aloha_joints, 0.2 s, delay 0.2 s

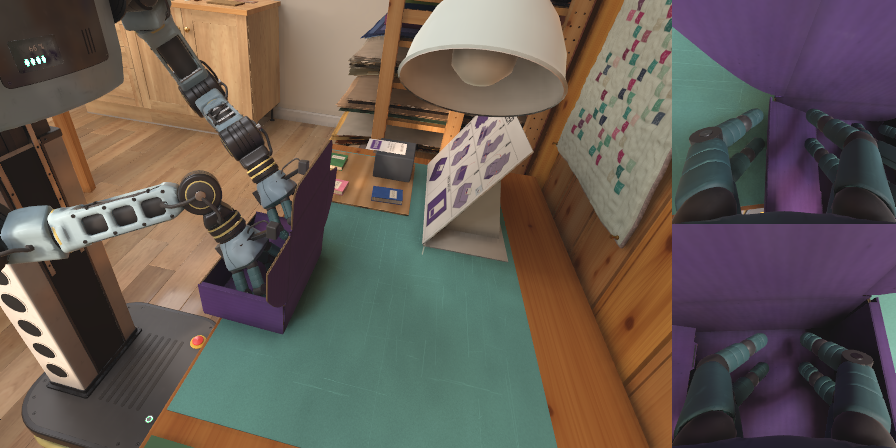R joints -1 -2 -37 99 -25 -72 132, 460 -37 733, 58 -3 -81, -6 -100 0, 33, tips 18 -25 131, 19 24 131, -19 25 131, -19 -25 131. L joints 8 32 -45 114 3 -63 147, 470 105 768, 64 -16 -76, -4 -98 17, 44, tips 19 30 131, 19 -29 131, -19 -30 131, -19 32 131. Torso joints 677. Base. Camera 642 -495 1246, -14 79 -59, 97 22 7
[0.146, 0.561, -0.786, 1.996, 0.048, -1.106, 2.559, 0.39, 0.019, 0.030, 0.131, 0.019, -0.029, 0.131, -0.019, -0.030, 0.131, -0.019, 0.032, 0.131, -0.018, -0.028, -0.639, 1.727, -0.433, -1.252, 2.296, 0.30, 0.018, -0.025, 0.131, 0.019, 0.024, 0.131, -0.019, 0.025, 0.131, -0.019, -0.025, 0.131, 0.677, 0.000, 0.000, 0.000]

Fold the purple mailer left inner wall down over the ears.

[0.161, 0.524, -0.830, 1.971, -0.059, -1.164, 2.550, 0.28, 0.019, 0.025, 0.130, 0.019, -0.021, 0.130, -0.019, -0.022, 0.130, -0.019, 0.023, 0.130, -0.019, -0.024, -0.636, 1.706, -0.427, -1.231, 2.303, 0.30, 0.018, -0.025, 0.131, 0.019, 0.025, 0.131, -0.019, 0.026, 0.132, -0.019, -0.028, 0.131, 0.676, 0.000, 0.000, 0.000]
